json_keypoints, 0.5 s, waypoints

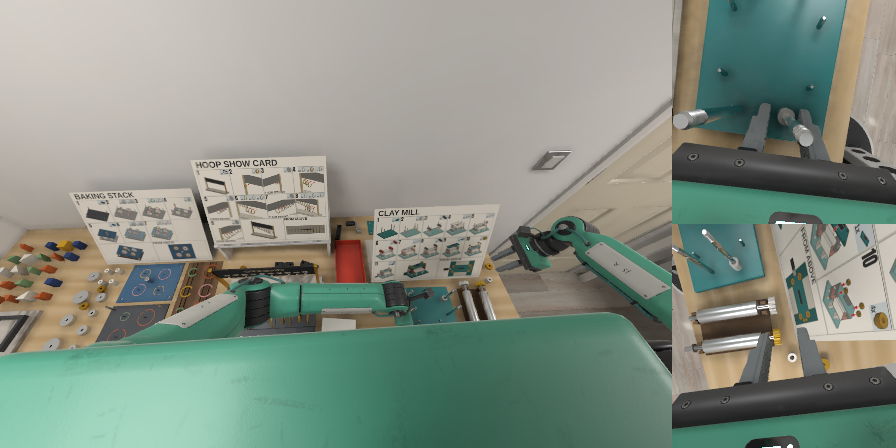R 413 -563 156, 4 41 -91, 100 -8 0, 30. L 303 -262 32, -2 -42 -91, -100 4 0, 31. Base. Camera 126 -9 836, 58 -3 -82, -6 -100 0
{"right": {"points": [409.1, -611.7, 265.7, 388.7, -560.7, 156.2, 438.1, -564.7, 156.3]}, "left": {"points": [304.7, -212.4, 140.8, 277.5, -261.5, 31.7, 328.1, -263.3, 31.7]}, "base": [0.0, 0.0, 0.000]}

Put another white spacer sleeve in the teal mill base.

{"right": {"points": [407.7, -611.3, 266.2, 388.1, -560.2, 156.6, 437.6, -564.4, 157.0]}, "left": {"points": [305.4, -213.2, 176.1, 277.5, -261.5, 66.9, 328.1, -263.3, 66.5]}, "base": [-0.3, 0.3, 0.000]}
